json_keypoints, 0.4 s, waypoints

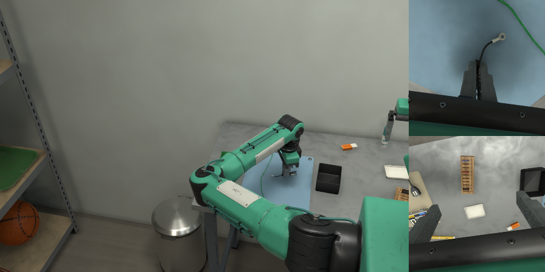R 547 3 311, 0 0 -100, 0 100 0, 110. L 635 349 33, 0 1 -100, 91 41 1, 3. Camera -522 286 1093, 76 24 -61, 26 -96 -6
{"right": {"points": [547.6, 2.8, 430.6, 547.3, -62.5, 310.8, 547.3, 67.5, 310.5]}, "left": {"points": [634.6, 348.2, 152.6, 645.7, 354.0, 32.7, 624.4, 344.5, 32.5]}}

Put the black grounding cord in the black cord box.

{"right": {"points": [547.3, 2.5, 430.8, 547.2, -62.6, 310.9, 547.2, 67.4, 310.8]}, "left": {"points": [633.3, 340.7, 253.2, 643.3, 344.9, 133.3, 624.7, 337.7, 133.2]}}
